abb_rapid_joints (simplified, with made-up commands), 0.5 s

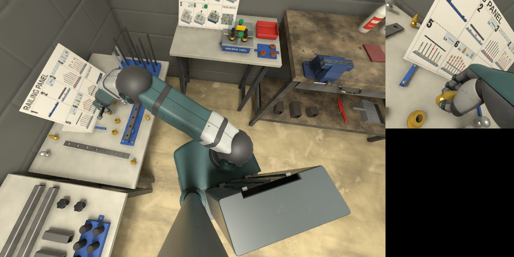R joints -48 61 75 6 0, 519 533 67, 1 1 -100, 67 74 1, 12, tips 15 31 124, 24 58 125, 6 59 125. Torso joints 648. Base. Camera -6 158 814, 35 -10 -93, -28 -96 0
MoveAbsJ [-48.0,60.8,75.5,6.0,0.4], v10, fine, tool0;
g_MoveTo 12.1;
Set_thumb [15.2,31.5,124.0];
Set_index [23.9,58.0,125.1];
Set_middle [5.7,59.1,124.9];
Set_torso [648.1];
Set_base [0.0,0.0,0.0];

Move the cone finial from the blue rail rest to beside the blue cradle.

MoveAbsJ [-40.5,46.4,102.5,-7.5,-0.6], v300, fine, tool0;
g_MoveTo 0.0;
Set_thumb [15.9,39.5,121.8];
Set_index [22.9,53.2,123.5];
Set_middle [5.6,54.5,122.6];
Set_base [-0.2,0.0,0.0];
